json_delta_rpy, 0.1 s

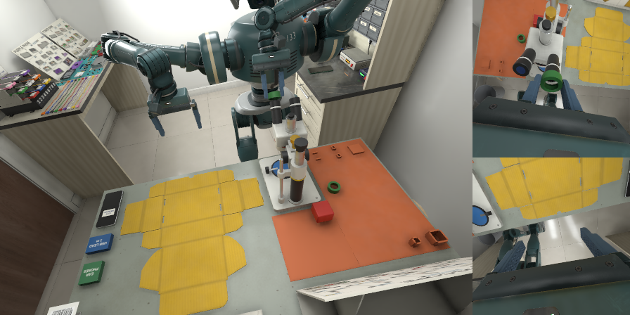R 320 -358 246, 0 0 -100, 0 -100 0, 110. L 287 -45 277, 51 -5 -86, -11 -99 0, 39. Base. Camera 897 -208 667, -69 0 -73, 15 98 -14

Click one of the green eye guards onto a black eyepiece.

{"left": {"position": {"x": 2.2, "y": 0.1, "z": -3.0}, "grip": 0.00}}
